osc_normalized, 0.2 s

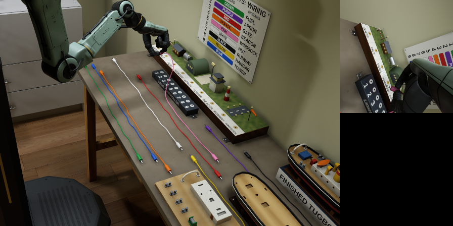R 576 124 137, 22 -46 -86, 95 32 8, 0, tips 21 44 127, 25 67 130, 8 54 76, -14 51 67. Base. Camera -91 -1141 916, 41 69 -60, 89 -44 10

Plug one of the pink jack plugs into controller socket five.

[0.070, -0.205, 0.005, -0.203, -0.093, 0.110, 1.00, 0.000, 0.000, 0.000, 0.000, 0.000, 0.000, 0.000, 0.000, 0.000, 0.000, 0.000, 0.000, 0.000, 0.000, 0.000]
